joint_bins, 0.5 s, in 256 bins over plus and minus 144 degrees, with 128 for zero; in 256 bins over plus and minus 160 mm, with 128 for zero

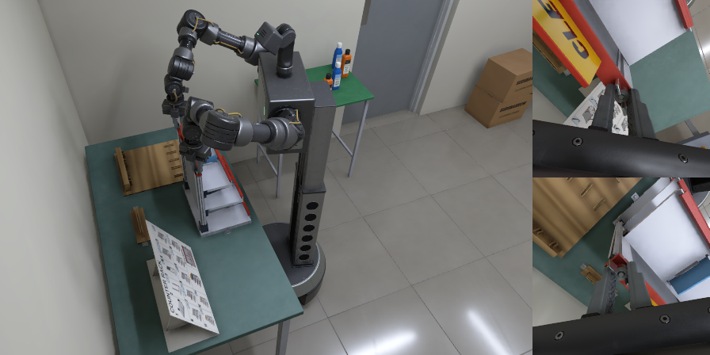R joints 120 1 -108 96 -69 28 108, 487 -12 1254, 0 0 -100, -98 22 0, 16. L joints 132 37 -121 131 -66 22 -120, 414 258 1254, 1 0 -100, -87 50 0, 16. Torso joints 925. Base. Camera 320 1462 2428, -10 -69 -72, -99 12 3

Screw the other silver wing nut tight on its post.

128 128 128 128 128 128 162 107 128 128 129 128 127 128 93 109 128 128 128 128
